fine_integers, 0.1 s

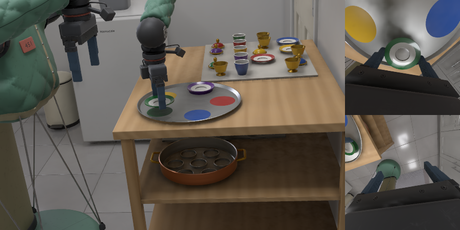R 513 -432 242, 0 0 -100, 0 -100 0, 110. L 611 -152 44, 0 1 -100, 41 -91 -1, 88. Base. Camera 972 -1501 594, -21 89 -40, 98 19 -9
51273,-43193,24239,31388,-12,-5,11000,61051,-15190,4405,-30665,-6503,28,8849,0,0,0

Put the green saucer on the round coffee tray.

51300,-43158,24257,31384,-11,-3,11000,60894,-15345,4293,-30692,-6511,36,7907,3,-3,1
